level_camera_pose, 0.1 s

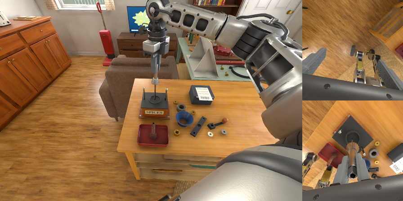R 20 266 453, 0 100 0, 59 0 81, 15. L -426 122 127, 0 100 0, 89 0 45, 110. Base. Head -27 46. Camera 548, 0 72 70, 100 0 0
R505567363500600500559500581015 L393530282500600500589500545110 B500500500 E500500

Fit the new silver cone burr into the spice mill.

R505568363500600500559500581000
